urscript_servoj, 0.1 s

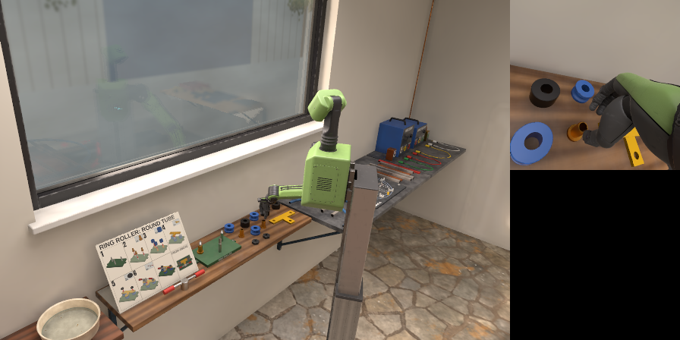R joints -14 38 94 -66 76, 375 -477 84, 1 -2 -100, 47 -88 2, 36, tips 15 22 124, 23 73 125, 7 73 126, -10 40 66. Torso joints 926. Base. Camera 9 1526 1243, 19 -90 -40, -97 -23 5
servoj([-0.2374, 0.6678, 1.6338, -1.1491, 1.3235])
rq_move(159)
set_thumb([0.015, 0.022, 0.124])
set_index([0.023, 0.073, 0.125])
set_middle([0.007, 0.073, 0.126])
set_ring([-0.010, 0.040, 0.066])
set_torso([0.926])
set_base([0.000, 0.000, 0.0000])

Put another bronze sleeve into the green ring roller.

servoj([-0.2287, 0.6442, 1.5654, -1.0662, 1.2797])
set_thumb([0.015, 0.021, 0.124])
set_middle([0.007, 0.073, 0.125])
set_base([0.000, 0.000, -0.0002])
